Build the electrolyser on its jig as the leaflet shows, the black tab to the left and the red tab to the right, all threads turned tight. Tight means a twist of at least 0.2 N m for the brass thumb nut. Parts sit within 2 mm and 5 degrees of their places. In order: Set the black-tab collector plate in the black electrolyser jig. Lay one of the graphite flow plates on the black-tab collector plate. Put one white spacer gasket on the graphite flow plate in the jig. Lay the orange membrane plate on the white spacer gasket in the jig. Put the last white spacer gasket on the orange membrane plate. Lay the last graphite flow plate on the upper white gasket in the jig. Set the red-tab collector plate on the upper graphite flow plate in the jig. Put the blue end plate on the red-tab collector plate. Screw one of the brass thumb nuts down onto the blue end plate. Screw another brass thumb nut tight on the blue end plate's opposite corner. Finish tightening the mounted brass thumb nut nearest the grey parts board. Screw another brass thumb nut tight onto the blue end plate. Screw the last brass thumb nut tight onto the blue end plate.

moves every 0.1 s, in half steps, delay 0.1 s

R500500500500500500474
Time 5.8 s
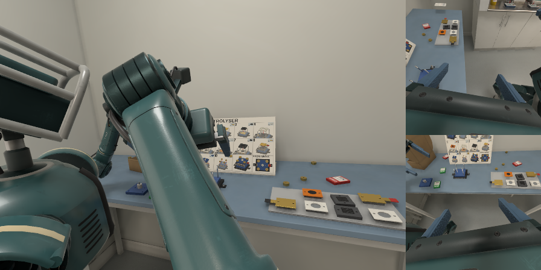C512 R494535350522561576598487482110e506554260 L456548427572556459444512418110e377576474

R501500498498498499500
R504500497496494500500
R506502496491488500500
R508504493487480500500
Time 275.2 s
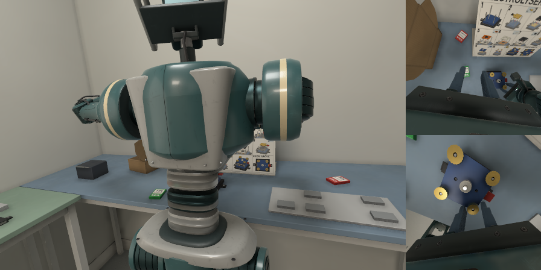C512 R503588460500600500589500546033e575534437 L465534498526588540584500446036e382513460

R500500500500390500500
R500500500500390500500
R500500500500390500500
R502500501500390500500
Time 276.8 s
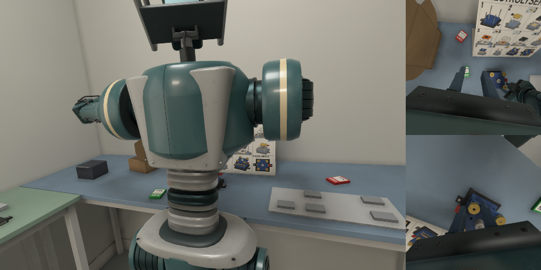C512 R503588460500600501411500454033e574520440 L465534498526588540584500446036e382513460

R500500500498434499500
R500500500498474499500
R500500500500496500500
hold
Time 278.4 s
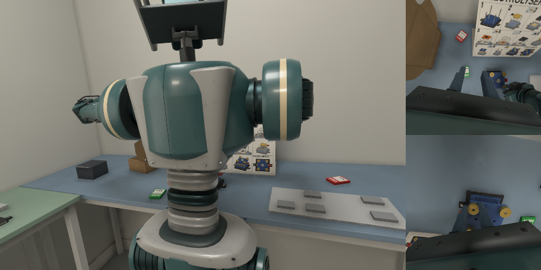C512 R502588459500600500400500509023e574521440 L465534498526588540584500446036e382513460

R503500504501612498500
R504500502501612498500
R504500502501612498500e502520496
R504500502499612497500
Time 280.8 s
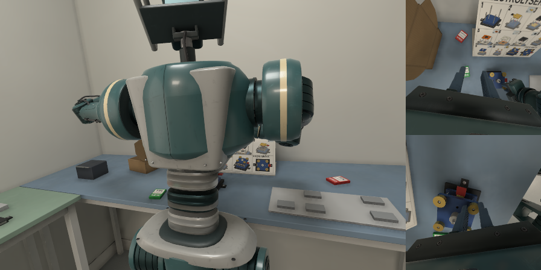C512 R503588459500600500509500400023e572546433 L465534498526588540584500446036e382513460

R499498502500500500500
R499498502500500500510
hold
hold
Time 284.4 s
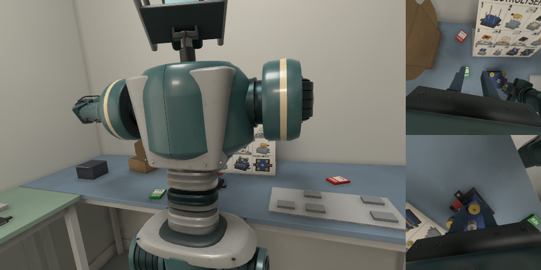C512 R503588460500600500432500427033e574519440 L465534498526588540584500446036e382513460

hold
R500500500500500500500
hold
R500500500500500500482
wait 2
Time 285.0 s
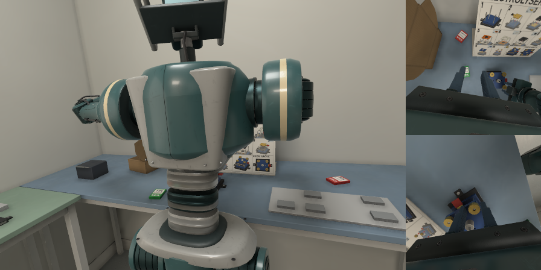C512 R503588460500600500436500423029e574519440 L465534498526588540584500446036e382513460

hold
R501500503500508500500
R501500503500544500500
R501500503500584500500
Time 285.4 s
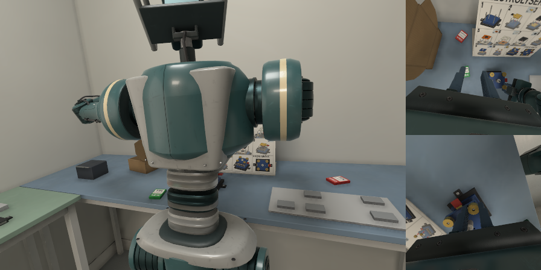C512 R503588459500600500435500424023e574519440 L465534498526588540584500446036e382513460

R503500504500606500500
R503500504500610500500
R503500504501612498500
R503500504501612498500
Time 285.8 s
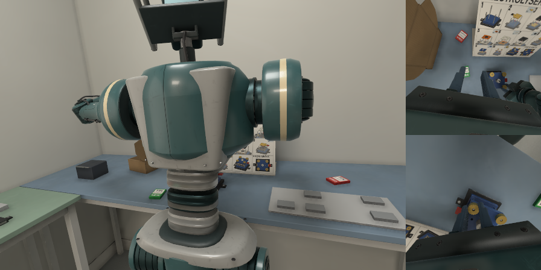C512 R502588459500600500402500480023e574521440 L465534498526588540584500446036e382513460

R503500504500612500500
R503500504500612500500
R503498504501612498500
R503498504499612497500
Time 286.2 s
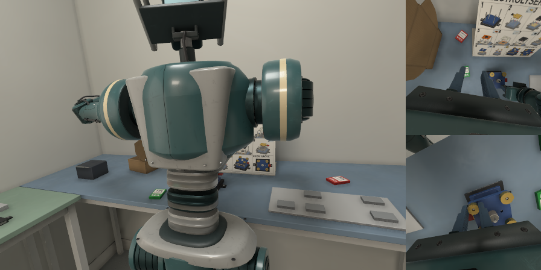C512 R502588459500600500417500555023e575523439 L465534498526588540584500446036e382513460

R504498502498612499500
R504498502500612500500e503522495
R504498502501612498500
R504498502501612498500
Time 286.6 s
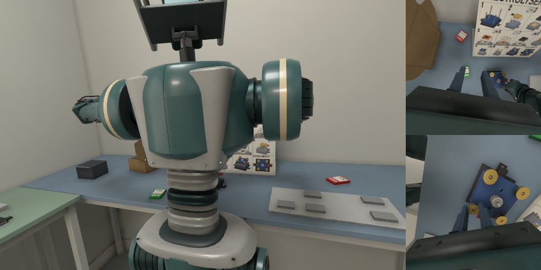C512 R502588459499600500480500598023e575526439 L465534498526588540584500446036e382513460

R504498502499612497500
R504498502499612497500
R504498500500612500500
R504498500500610500500
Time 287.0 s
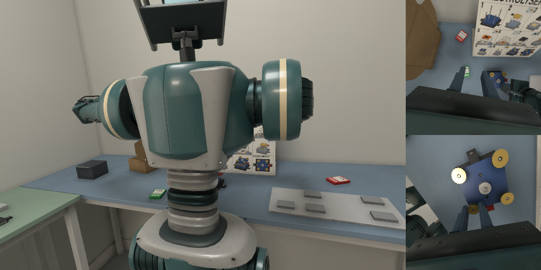C512 R502588460500600500556500583023e575530438 L465534498526588540584500446036e382513460

R503498499500610500500
R503498499498610499500
R503498499498610499500
R503498499498610499500
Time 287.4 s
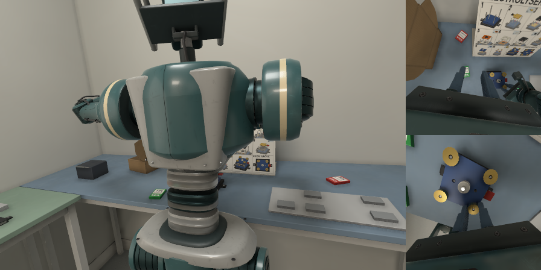C512 R503588460499600500598501520023e575534437 L465534498526588539584500446036e382513460

R501498498498610499500
R500498500498610499500
R500498500498610499500e493530492
R500498500500610500500
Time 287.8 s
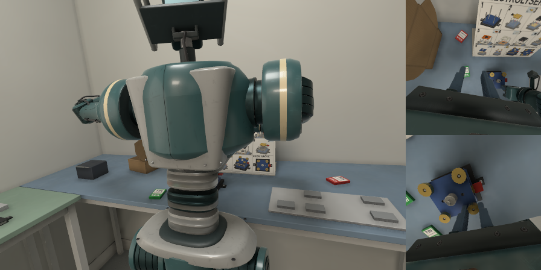C512 R503588460499600500583501444023e574539435 L465534498526588539584500446036e382513460

R500498500500610500500
R500498500500602500500
R500498500500566500500
R499498502500526500500
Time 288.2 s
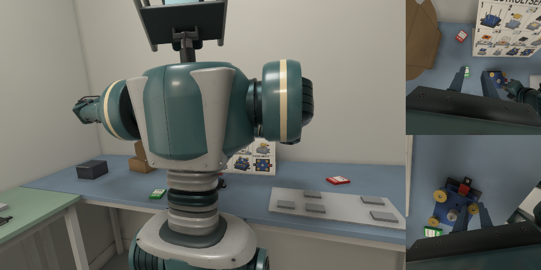C512 R503588459500600500521500402023e573545433 L465534498526588540584500446036e383513460

hold
hold
R499498502500500500510
hold
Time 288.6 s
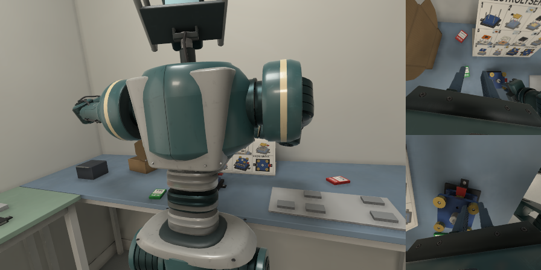C512 R503588459500600500509500400023e573546433 L465534498526588540584500446036e383513460

hold
hold
R501500498498476499500
R501500498500434500500
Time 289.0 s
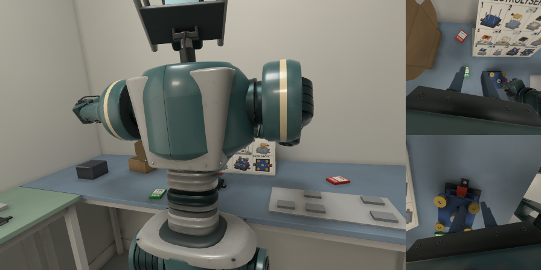C512 R503588460500600500510500401033e572545433 L465534498526588540584500446036e383513460

R500500500500404500500
R500500500500392500500
R500500500500390500500
R500500500500390500500
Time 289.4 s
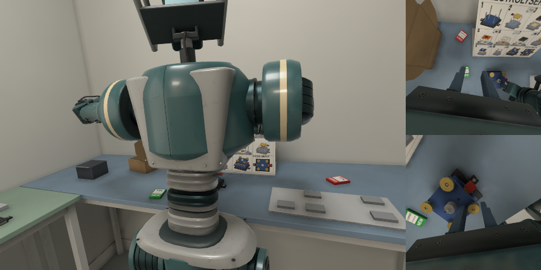C512 R503588460500600500570500429033e573541435 L465534498526588540584500446036e383513460

R500500500500390500500
R500500500500390500500
R500500500499392502500
R501500498500392500500
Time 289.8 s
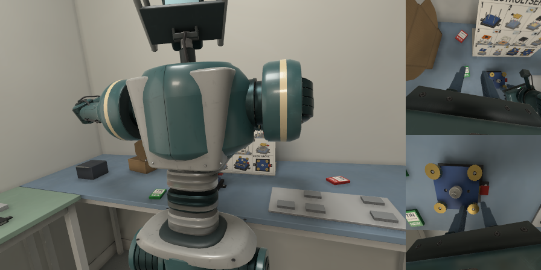C512 R503588460500600500600500500033e574536436 L465534498526588540584500446036e383513460

R502500501500390500500
R500500500500390500500
R499500502499390502500
R501500498500390500500
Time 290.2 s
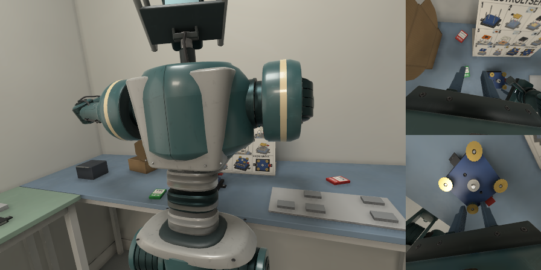C512 R503588460500600500571500570033e575531438 L465534498526588540584500446036e383513460

R500500500500390500500
R500500500500390500500
R500500500499390502500
R500498500499390502500
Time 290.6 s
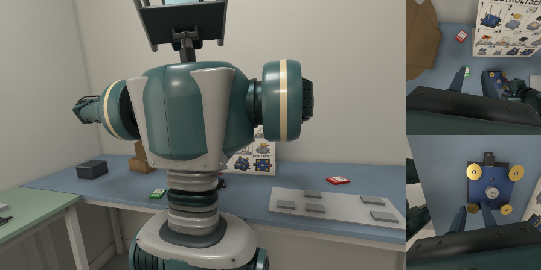C512 R503588460500600500500500600033e575528438 L465534498526588540584500446036e383513460

R500500500500392500500
R500500500500392500500
R500500500500390500500
R500500500500390500500
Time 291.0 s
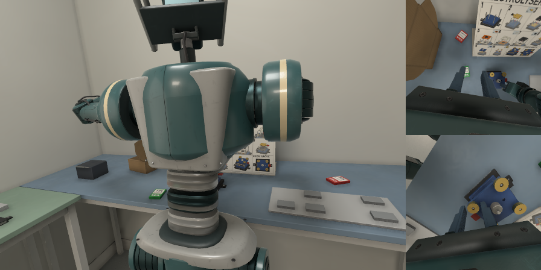C512 R503588460500600500430500571033e575524439 L465534498526588540584500446036e383513460

R500500500500390500500
R500500500500390500500
R500500500500414500500
R500500500500456500500
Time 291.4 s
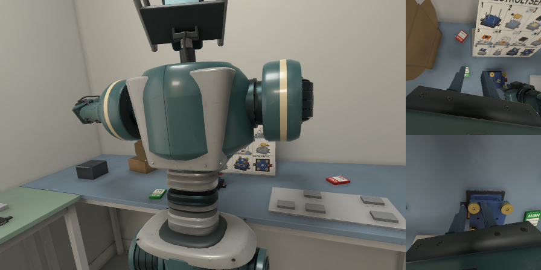C512 R503588460500600500400500502033e574522440 L465534498526588540584500446036e383513460

hold
hold
R500500500500500500467
hold
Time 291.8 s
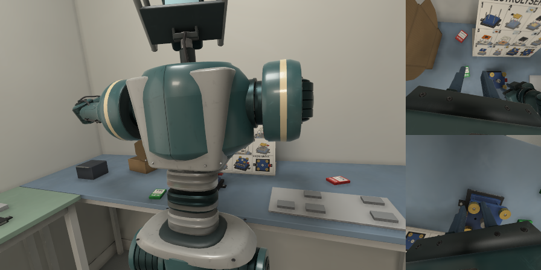C512 R503588459500600500400500491033e574521440 L465534498526588540584500446036e383513460

hold
hold
R504500502500508500500
R504500502500544500500
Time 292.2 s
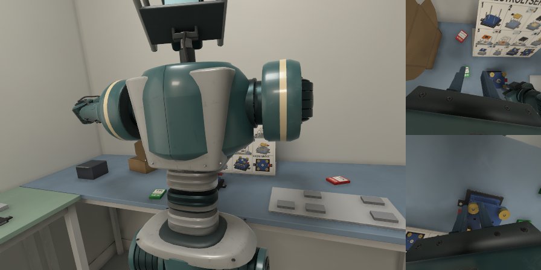C512 R502588459500600500400500491023e574521440 L465534498526588540584500446036e383513460

R504500502500586500500
R502500501500608500500
R502500501500612500500
R502500501500612500500
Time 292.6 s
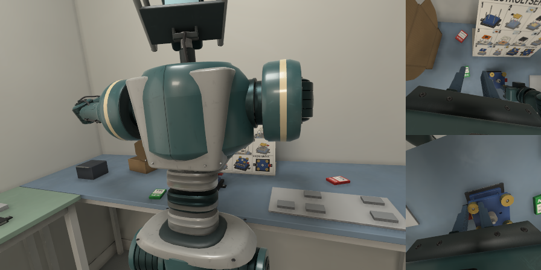C512 R502588459500600500412500548023e575523439 L465534498526588540584500446036e383513460

R502500501500612500500
R502500501500612500500
R502498501500612500500
R502498501500614500500
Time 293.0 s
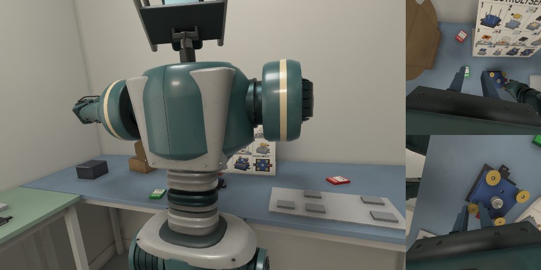C512 R503588459500600500472500596023e575525439 L465534498526588540584500446036e383513460

R502498501500606500500
R502498501500570500500
R499498502500530500500
R499500502500508500500
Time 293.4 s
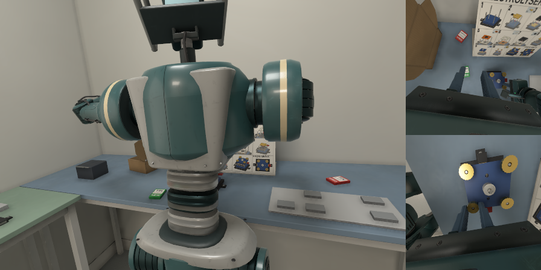C512 R503588459500600500530500595025e575528438 L465534498526588540584500446036e383513460

hold
R499500502500502500511
hold
hold
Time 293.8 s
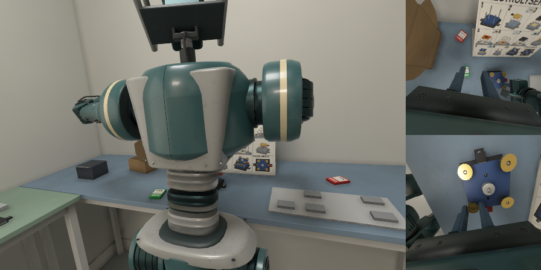C512 R503588459500600500532500595030e575528438 L465534498526588540584500446036e383513460

hold
R498496499
R500484500
R502466501502502501500
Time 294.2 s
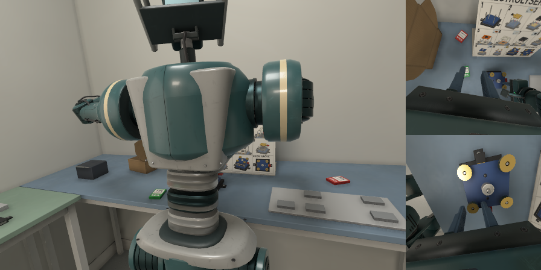C512 R503588460500600500532500595036e575528438 L465534498526588540584500446036e383513460

R513446500505506503500
R528434498509512504500
R544440497514520507500
R555458496519526511500
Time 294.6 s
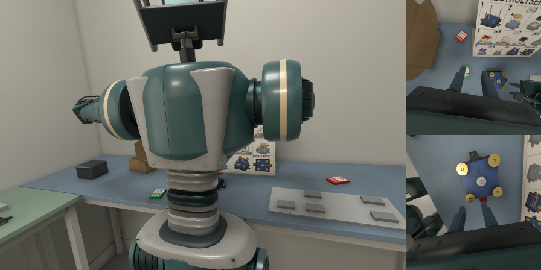C512 R507576460498600505538496593036e579523437 L465534498526588540584500446036e383513460

R560468496521530512500
R562468497519530511500
R563464498517530511500
R569462496515532510500
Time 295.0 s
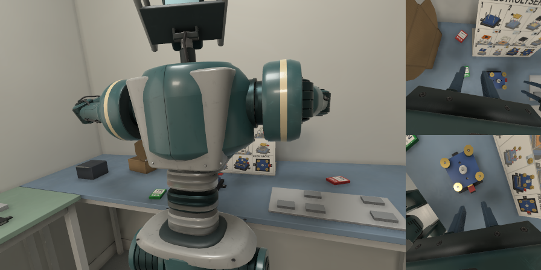C512 R519569459492598520557488581036e594520429 L465534498526588540584500446036e383513460

R574462494512534508500
R579462494507536508500
R580460492505538509500
R580460492503538508500
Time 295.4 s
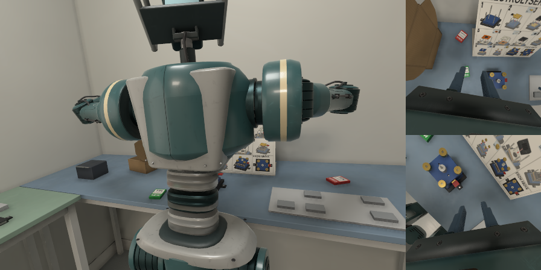C512 R535561458492595530576486563036e608518416 L465534498526588539584500446036e383513460

R580460492503536508500
R581460493504536506500
R582458491504536506500
R581458493503536508500
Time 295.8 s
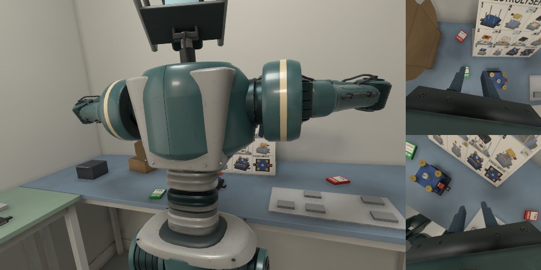C512 R552552456495594535591490540036e617515401 L465534498526588539584500446036e383513460

R581460493505538509500
R580460492507538508500
R580460492510536507500
R579460494510534507500
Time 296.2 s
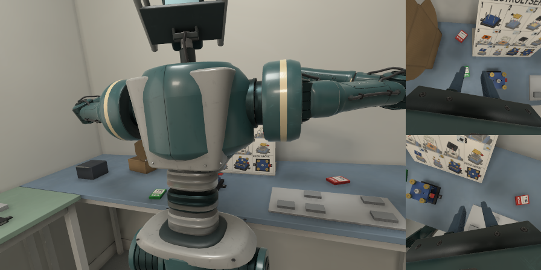C512 R569544454500592539599494514036e623512385 L465534498526588540584500446036e383513460

R576462495510534507500
R572464495511532505500
R555472496509526504500
R537482498505516503500
